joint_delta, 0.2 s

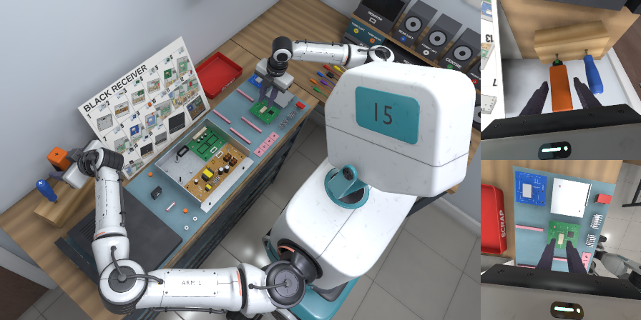R joints 92 59 -94 98 90 -87 -54, 473 -324 90, 0 0 -100, -100 -5 0, 28. L joints 97 47 -104 84 54 -58 68, 707 351 164, 69 21 -69, -29 96 0, 66. Torso joints 336. Base. Camera 108 455 1109, 23 -44 -87, -75 -65 14

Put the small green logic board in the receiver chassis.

L516547507585498457516500 B500500500
